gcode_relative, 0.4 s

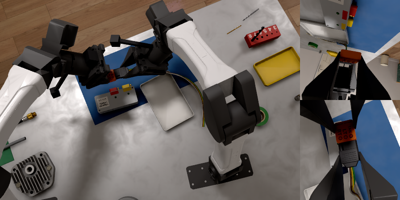R 401 -80 114, -12 58 -81, 99 5 -11, 32. L 397 -19 115, -3 -70 -71, 99 6 -10, 33. Camera 127 -97 902, 22 -5 -98, -21 -98 0

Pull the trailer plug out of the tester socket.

T1 G91 G1 X0.0 Y0.0 Z0.0 A0.0 B0.0 C0.0 S22.0
T2 G91 G1 X0.0 Y0.0 Z0.0 A0.0 B0.0 C0.0 S22.7
